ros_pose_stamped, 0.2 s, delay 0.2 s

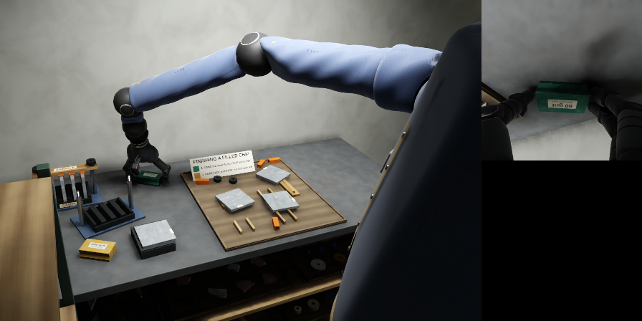R 1008 -393 878, 12 -35 -93, 95 31 0, 101, tips 0 -63 176, 15 61 178, -15 61 178. Camera 97 611 1654, 41 -78 -46, -87 -49 5
pose: {position: {x: 1.0075, y: -0.3927, z: 0.8778}, orientation: {x: 0.576, y: 0.795, z: -0.109, w: 0.155}}
gripper: {position: 0.1015}
thumb: {thumb_x: 0.0000, thumb_y: -0.0628, thumb_z: 0.1763}
index: {index_x: 0.0152, index_y: 0.0615, index_z: 0.1779}
middle: {middle_x: -0.0152, middle_y: 0.0608, middle_z: 0.1783}

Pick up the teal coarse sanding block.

pose: {position: {x: 1.0076, y: -0.3928, z: 0.8774}, orientation: {x: 0.575, y: 0.795, z: -0.110, w: 0.155}}
gripper: {position: 0.0902}
thumb: {thumb_x: 0.0000, thumb_y: -0.0563, thumb_z: 0.1763}
index: {index_x: 0.0152, index_y: 0.0567, index_z: 0.1779}
middle: {middle_x: -0.0152, middle_y: 0.0568, middle_z: 0.1783}
